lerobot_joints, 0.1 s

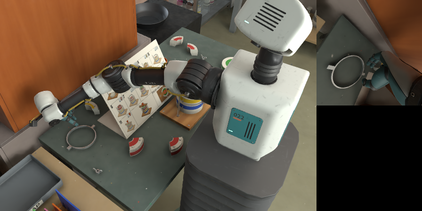R joints -16 68 53 60 -87 70, 80 -721 87, -30 52 -80, -43 -82 -37, 44, tips 15 18 124, 24 77 125, 6 76 125, -10 40 66, -22 39 59. Torso joints 444. Base. Camera 662 76 1148, -59 -36 -72, -52 85 0
{"j1.pos": -15.6, "j2.pos": 67.6, "j3.pos": 53.1, "j4.pos": 59.6, "j5.pos": -86.5, "j6.pos": 70.0, "grip.pos": 46, "thumb_x.pos": 15.0, "thumb_y.pos": 17.5, "thumb_z.pos": 124.1, "index_x.pos": 23.5, "index_y.pos": 76.6, "index_z.pos": 125.1, "middle_x.pos": 6.2, "middle_y.pos": 76.4, "middle_z.pos": 125.5, "ring_x.pos": -9.8, "ring_y.pos": 40.0, "ring_z.pos": 66.1, "little_x.pos": -21.6, "little_y.pos": 39.3, "little_z.pos": 59.1, "t1.pos": 444.1, "forward.pos": 0.0, "left.pos": 0.0, "turn_left.pos": 0.0}

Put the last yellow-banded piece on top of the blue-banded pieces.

{"j1.pos": -18.2, "j2.pos": 66.8, "j3.pos": 52.8, "j4.pos": 55.7, "j5.pos": -87.7, "j6.pos": 86.5, "grip.pos": 46, "thumb_x.pos": 15.1, "thumb_y.pos": 17.3, "thumb_z.pos": 124.1, "index_x.pos": 23.5, "index_y.pos": 76.7, "index_z.pos": 125.1, "middle_x.pos": 6.2, "middle_y.pos": 76.4, "middle_z.pos": 125.5, "ring_x.pos": -9.8, "ring_y.pos": 40.1, "ring_z.pos": 65.9, "little_x.pos": -21.3, "little_y.pos": 39.3, "little_z.pos": 58.5, "t1.pos": 444.1, "forward.pos": -0.1, "left.pos": 0.0, "turn_left.pos": 0.0}
